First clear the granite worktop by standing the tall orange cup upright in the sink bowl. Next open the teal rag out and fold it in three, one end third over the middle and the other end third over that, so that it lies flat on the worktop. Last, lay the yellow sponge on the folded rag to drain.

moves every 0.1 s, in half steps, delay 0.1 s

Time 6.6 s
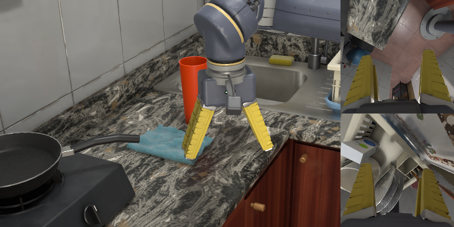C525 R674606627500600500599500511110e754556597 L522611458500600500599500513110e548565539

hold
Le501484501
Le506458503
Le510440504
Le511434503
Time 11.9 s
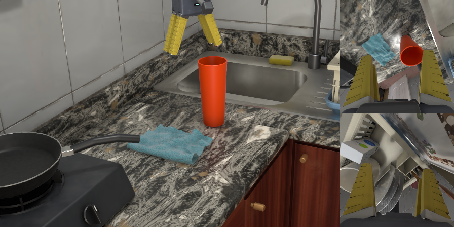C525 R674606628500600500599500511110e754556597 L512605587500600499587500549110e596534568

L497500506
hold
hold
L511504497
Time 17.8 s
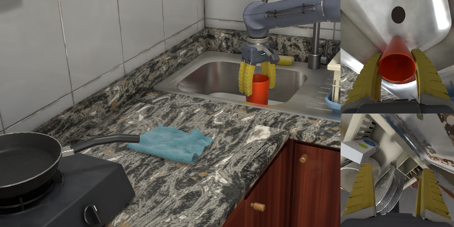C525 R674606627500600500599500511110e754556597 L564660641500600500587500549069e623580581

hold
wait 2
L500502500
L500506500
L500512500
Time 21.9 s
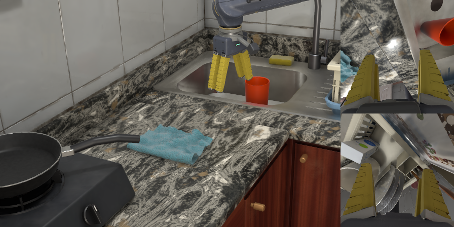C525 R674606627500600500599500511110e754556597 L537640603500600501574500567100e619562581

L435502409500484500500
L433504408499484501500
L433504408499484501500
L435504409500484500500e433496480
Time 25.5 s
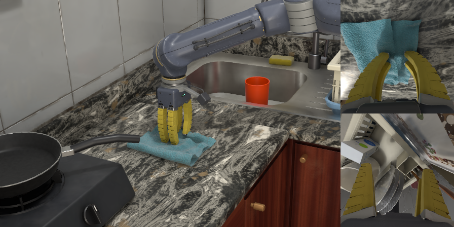C525 R674605627500600500599500511110e754556597 L497659563498600497551504586044e581577568

L503516503500500500540
L503516503499500499540
L503516503499500499540
L503516503500500500540
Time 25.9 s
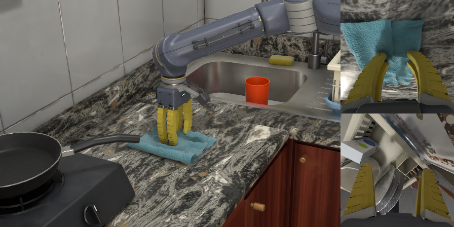C525 R674605627500600500599500511110e754556597 L497658563498600497551504586052e581577568

L503516503500500500540
hold
hold
hold
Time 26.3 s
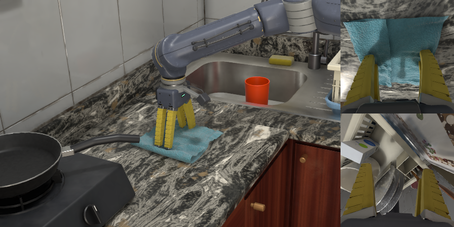C525 R674605627500600500599500511110e754556597 L497659564499600498551502586106e581577568

L503510503
L506512508
L510512513
L512512514
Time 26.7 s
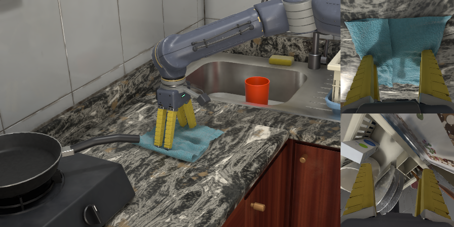C525 R674605627500600500599500511110e754556597 L498659564499600499551501586106e581577568

L510512515496500501500
L510514515
L510516515497500500500
L512516517
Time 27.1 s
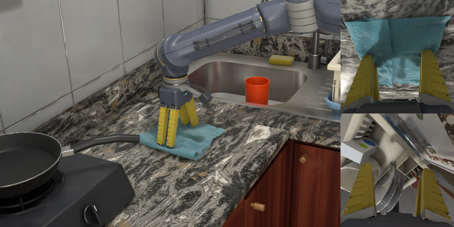C525 R674605627500600500599500511110e754556597 L499659567500600499551501586106e583577569

L512518517497500500497
L513520518497500500496
L510522513497500500508
L507522510497500500510
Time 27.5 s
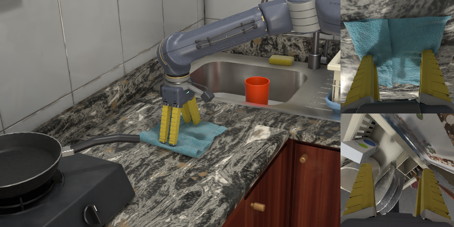C525 R674605627500600500599500511110e754556597 L501659570500600499550501586105e584577569

hold
hold
L503520500497502500494
hold
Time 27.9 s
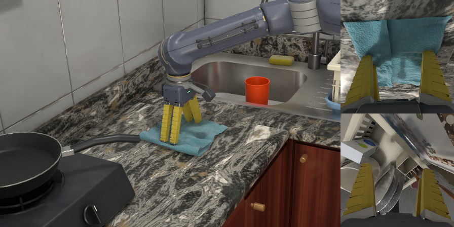C525 R674605627500600500599500511110e754556597 L502660571500600500550500586109e585578570

hold
L503504500
L501486496497500500490
L494460483499500501505
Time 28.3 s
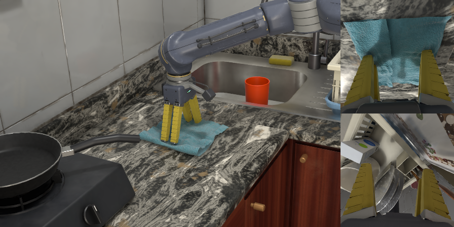C525 R674605627500600500599500511110e754556597 L502659571500600499551501586106e585577570

L487442471499500501509
L484452468500500500500
L487470473
L491486483
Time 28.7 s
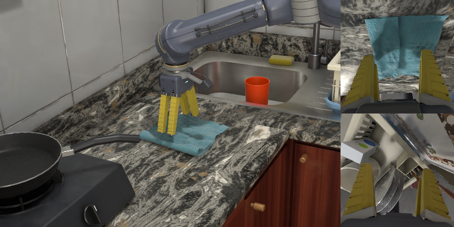C525 R674606627500600500599500511110e754556597 L500651567499600499551501586104e584571570

hold
hold
hold
hold
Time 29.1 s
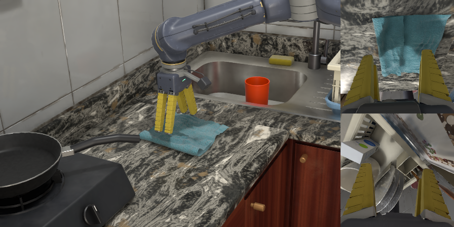C525 R674606627500600500599500511110e754556597 L499648564500600499551501586106e583570569

hold
L503502503500502500460
L509506506499506501460
L510508507499508501460
L509508508499508501460e509498506
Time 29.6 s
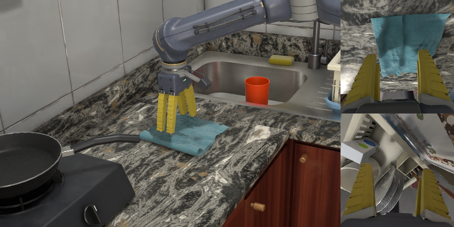C525 R674606627500600500599500511110e754556597 L499649565499600498552502585088e584570569

L509510508499508501460
L510514510499508501460
L510518510497508500467
L507520507499506501500
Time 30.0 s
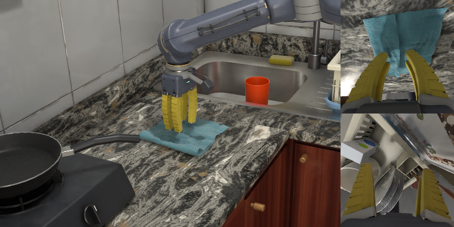C525 R674606627500600500599500511110e754556597 L501651567498600497557503582034e586571571

L507522504
L506524503
L503524503
L501520501
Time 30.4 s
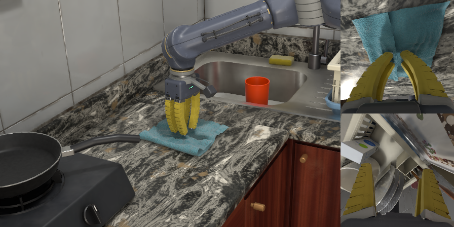C525 R674606627500600500599500511110e754556597 L503655568497600497560504580016e588574571

L500516500
L500514500
L500512500500500500497
hold
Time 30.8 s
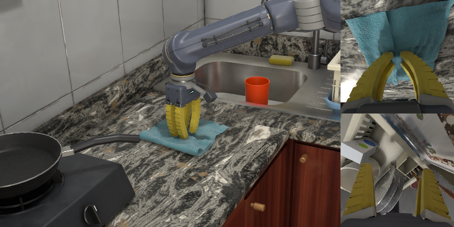C525 R674605627500600500599500511110e754556597 L503659568497600497560504580016e588577571

hold
hold
hold
hold
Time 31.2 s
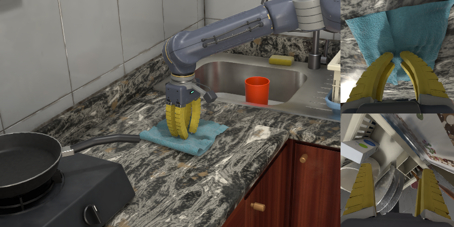C525 R674606627500600500599500511110e754556597 L503659568497600497560504580014e588577571

hold
L500510500499500499540
L500510500499500499540
L500510500500500500540
L500510500500500500540
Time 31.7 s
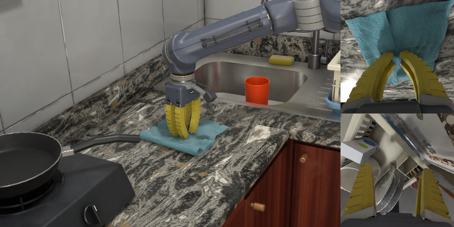C525 R674605627500600500599500511110e754556597 L503659568498600497560504580013e587577571

L500510500500500500540
L500512500500500500540
L501512501500500500540
L503514503499500499540
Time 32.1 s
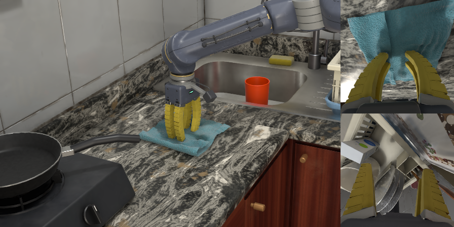C525 R674605627500600500599500511110e754556597 L503658568497600497560504580047e587577571

L503514503499500499540
hold
hold
hold
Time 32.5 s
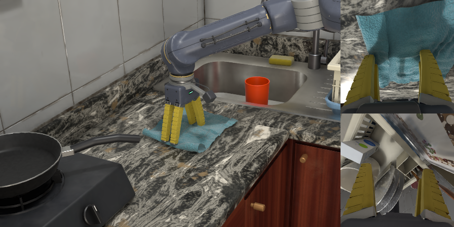C525 R674606627500600500599500511110e754556597 L503659568499600498560503580105e587576571

L499510496
L493512490499500501500
L488512483
L486512480497500500500
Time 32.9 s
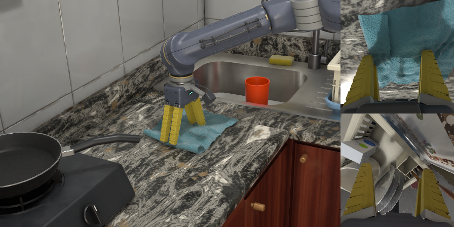C525 R674606627500600500599500511110e754556597 L503659568499600498560502580107e586576570

L486512480
L486512478
L487514479497500503500
L486514478
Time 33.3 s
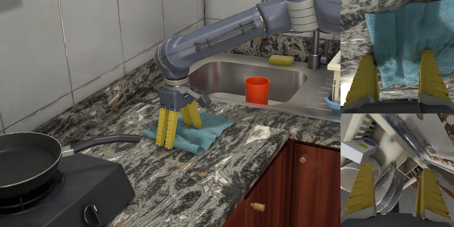C525 R674605627500600500599500511110e754556597 L500660564500600500560500580108e582576568

L486518478496500501500
L483520475
L483522475497500500500
R497500500
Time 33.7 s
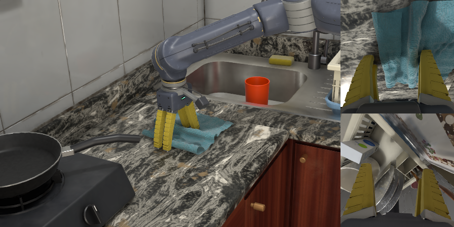C525 R675606627500600500599500511110e754556597 L498660562501600501560499580103e580576567

hold
L494522489
R497500500
L494516489
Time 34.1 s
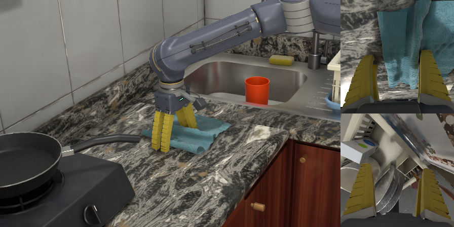C525 R675605627500600500599500511110e754556597 L497660560501600501559499580104e579576567

L494506489
L491488486
L491464486
L488450483
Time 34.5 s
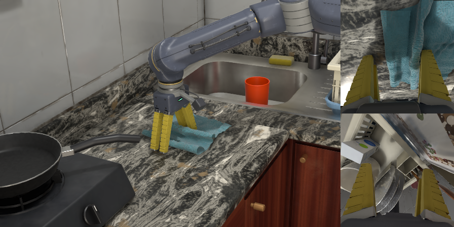C525 R674606627500600500599500511110e754556597 L496659559501600500559500580106e578576566

R500500500 L481456473
L475470468
L481480476
R501500501 L490488487
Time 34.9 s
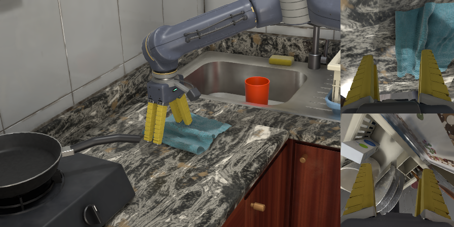C525 R674606627500600500599500511110e754556597 L493651554500600499560500580106e575570565

hold
L499500499
hold
hold
L506502508500502500460
